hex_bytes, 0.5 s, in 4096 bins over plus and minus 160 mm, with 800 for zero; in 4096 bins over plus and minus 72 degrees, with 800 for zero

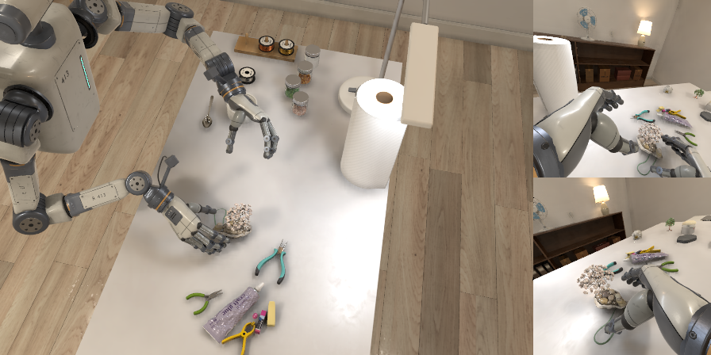R -78 1240 778, 75 63 18, 34 -13 -93, 90, tips 15 -6 124, 21 99 125, 4 99 125, -13 101 121, -28 100 105. L -5 1093 903, -10 66 -74, -95 16 26, 80, tips 15 1 125, 21 -94 126, 4 -94 126, -12 -95 122, -28 -96 107. Camera 1280, 3 80 60, 100 -4 0

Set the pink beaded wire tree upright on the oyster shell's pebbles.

81B9133A18008008001008008008008008008008008008008008008008008008008018008018008008002AA800800800800800800800800800800800800800800800
